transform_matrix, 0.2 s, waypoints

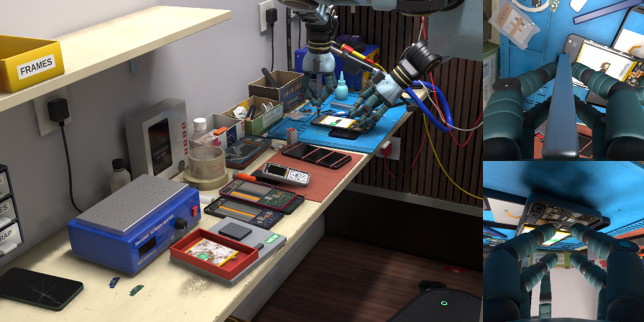R 377 -26 44, 54 46 -70, -65 76 0, 14, tips 19 -15 131, 19 15 131, -19 15 131, -19 -14 131. L 493 3 76, 4 1 -100, -86 -51 -4, 7, tips 19 12 131, 19 -11 131, -19 -5 130, -19 5 130. Base. Camera -528 1255 645, 66 -62 -42, -70 -71 -5
right matrix: -0.531 -0.653 0.539 0.377 -0.461 0.757 0.463 -0.026 -0.711 -0.002 -0.703 0.044; gripper: 0.014; thumb: 0.019 -0.015 0.131; index: 0.019 0.015 0.131; middle: -0.019 0.015 0.131; ring: -0.019 -0.014 0.131
left matrix: 0.514 -0.857 0.036 0.493 -0.858 -0.513 0.014 0.003 0.007 -0.038 -0.999 0.076; gripper: 0.007; thumb: 0.019 0.012 0.131; index: 0.019 -0.011 0.131; middle: -0.019 -0.005 0.130; ring: -0.019 0.005 0.130
base: 0.000 0.000 0.000

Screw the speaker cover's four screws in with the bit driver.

right matrix: -0.536 -0.652 0.536 0.378 -0.462 0.758 0.460 -0.027 -0.706 -0.001 -0.708 0.037; gripper: 0.019; thumb: 0.019 -0.016 0.132; index: 0.019 0.018 0.133; ring: -0.019 -0.015 0.131
left matrix: -0.115 -0.993 0.036 0.506 -0.993 0.115 -0.007 0.005 0.003 -0.037 -0.999 0.072; gripper: 0.000; thumb: 0.019 -0.003 0.124; index: 0.018 0.015 0.117; middle: -0.019 0.015 0.118; ring: -0.019 -0.016 0.118
